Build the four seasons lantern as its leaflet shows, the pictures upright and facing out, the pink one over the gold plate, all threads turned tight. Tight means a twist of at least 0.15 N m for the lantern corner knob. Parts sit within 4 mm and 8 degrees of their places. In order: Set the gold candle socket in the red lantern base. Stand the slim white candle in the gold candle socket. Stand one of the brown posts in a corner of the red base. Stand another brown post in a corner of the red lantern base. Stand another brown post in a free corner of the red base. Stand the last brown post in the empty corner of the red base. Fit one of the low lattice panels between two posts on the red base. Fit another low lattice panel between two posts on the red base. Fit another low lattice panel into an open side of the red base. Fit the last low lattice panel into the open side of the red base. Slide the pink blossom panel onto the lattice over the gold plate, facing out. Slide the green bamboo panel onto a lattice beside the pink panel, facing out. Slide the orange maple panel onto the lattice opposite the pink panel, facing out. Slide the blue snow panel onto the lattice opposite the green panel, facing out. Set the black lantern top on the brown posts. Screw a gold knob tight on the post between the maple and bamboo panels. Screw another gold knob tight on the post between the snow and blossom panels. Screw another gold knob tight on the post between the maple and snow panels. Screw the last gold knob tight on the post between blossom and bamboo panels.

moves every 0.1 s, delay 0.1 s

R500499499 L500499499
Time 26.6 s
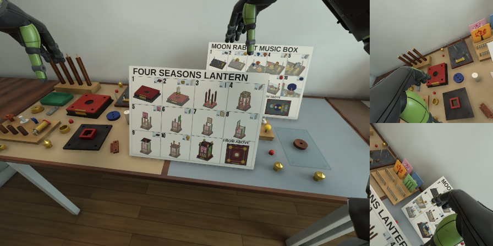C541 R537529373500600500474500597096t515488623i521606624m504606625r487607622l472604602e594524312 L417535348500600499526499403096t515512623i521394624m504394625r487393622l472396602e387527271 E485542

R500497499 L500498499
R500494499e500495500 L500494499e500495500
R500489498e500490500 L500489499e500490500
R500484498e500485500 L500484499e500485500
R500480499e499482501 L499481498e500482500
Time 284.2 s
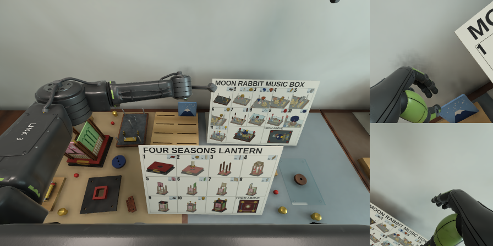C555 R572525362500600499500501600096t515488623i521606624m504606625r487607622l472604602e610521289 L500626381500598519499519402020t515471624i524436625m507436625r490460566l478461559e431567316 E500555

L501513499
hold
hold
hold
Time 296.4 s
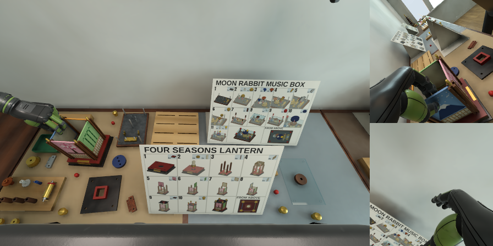C555 R572524362500600499500501600096t515488623i521606624m504606625r487607622l472604602e611521290 L380624333519598497402519502011t514467624i524441625m506440625r490458557l478458551e375558276 E500555

Lr500502506l500501503
Ll500501505
hold
Lr500500502l501501504
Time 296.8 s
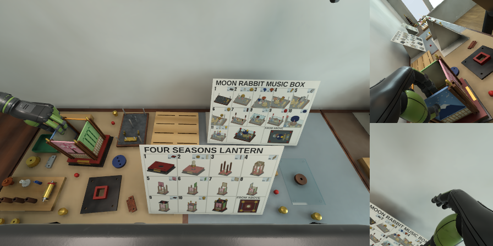C555 R572524362500600499500501600096t515488623i521606624m504606625r487607622l472604602e611521290 L380624333519598497402519502018t514470624i524436625m506437625r490460563l478461558e375558276 E500555

Lr500500502l501500502
Lr500500502
L501496499r500500502
L501482499
L501467499t501507500i500493500m500493500
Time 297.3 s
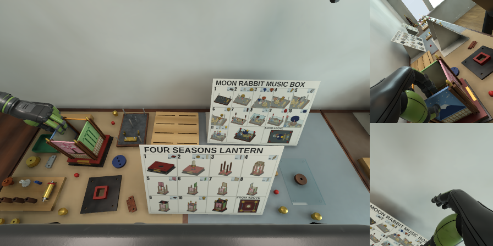C555 R572525362500600499500501600096t515488623i521606624m504606625r487607622l472604602e611521290 L380622333519598497402519502018t514470624i524436625m506437625r490460566l479461560e375557275 E500555

L502461498500499501500t501519500i500481500m500481500e494482489
L503461497500499502500t500522500i500479500m500479500
L505457495500499502500m500485500
L508454491500499502500t500507500
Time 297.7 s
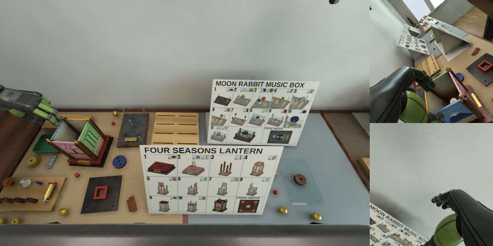C555 R572525362500600499500501600096t515488623i521606624m504606625r487607622l472604602e611521290 L380606333517598497401517501060t515491624i524415625m506416625r490460566l479461560e371551269 E500555

L515458482500499502500
L522470472500498503500
L527492466
L528514465501499502500
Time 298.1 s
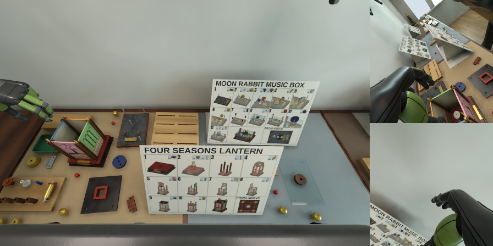C555 R572525362500600499500501600096t515488623i521606624m504606625r487607622l472604602e611521290 L388594323513599498401513499064t515493624i524414625m506414625r490460566l479461560e367547254 E500555

L527529467500499502500
L526534469500498502500
L524537471500499502500
L523538473500499502500e500502482
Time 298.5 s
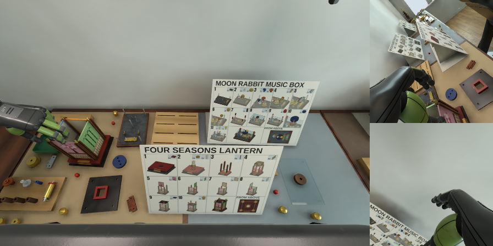C555 R572525363500600499500501600096t515488623i521606624m504606625r487607622l472604602e611521290 L399608310509600498400509497064t515493624i524414625m506414625r490460566l479461560e366547242 E500555

L522539473500499502500e500502485
L522539473501498502500e500501488
L521539474501498502500e500499493
Re501500500 L521541474500499503500e500501497
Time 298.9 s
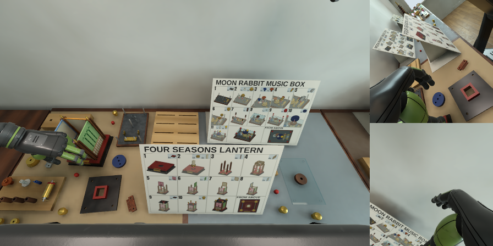C555 R572524363500600499500501600096t515488623i521606624m504606625r487607622l472604602e611521290 L408625299506600499400506494064t515493624i524414625m506414625r490460566l479461560e366547237 E500555

L519540475500499503500
L519539478501499502500
L516536480500499502500
L513531484500499502500
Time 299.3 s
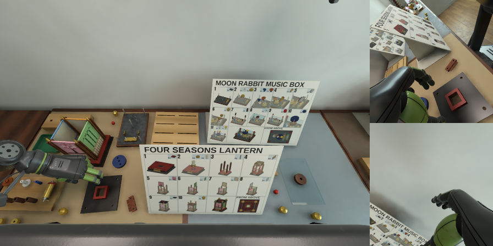C555 R572525363500600499500501600096t515488623i521606624m504606625r487607622l472604602e611521290 L416642289502600499400502493064t515493624i524414625m506414625r490460566l479461560e366549239 E500555

L509527488501499501500
L506523492501499501500
L503513496
hold
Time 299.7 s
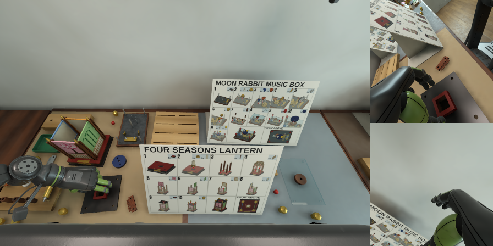C555 R572525363500600499500501600096t515488623i521606624m504606625r487607622l472604602e611521290 L418652286500600499400500491064t515493624i524414625m506414625r490460566l479461560e366551244 E500555

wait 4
L500499500
hold
L500499500
hold
hold
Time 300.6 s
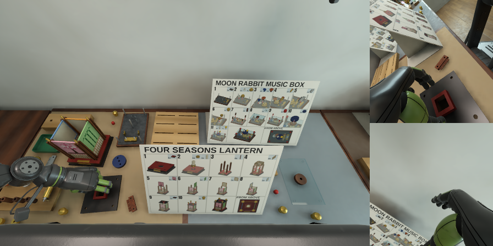C555 R572525363500600499500501600096t515488623i521606624m504606625r487607622l472604602e611521290 L418652286500600499400500491064t515493624i524414625m506414625r490460566l479461560e366551244 E500555

L501509499
L501518499
L500521499
L500519499
